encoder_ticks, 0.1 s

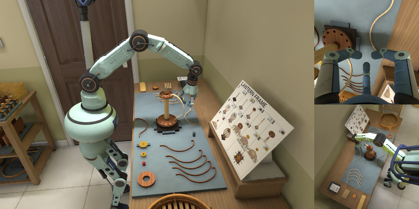R joints 4 43 77 3 62 17, 561 -34 157, -13 5 -99, 91 -39 -14, 25, tips 0 -20 133, 18 10 132, -18 10 133. Torso joints 307. Base. Camera 318 -1151 851, 4 85 -52, 100 -7 -5
2098,2538,2923,2083,2758,2242,25,0,-20,133,18,10,132,-18,10,133,307,0,0,2048

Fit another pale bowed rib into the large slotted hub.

2094,2546,2948,2078,2704,2428,25,0,-21,133,17,10,133,-18,10,133,307,0,0,2048
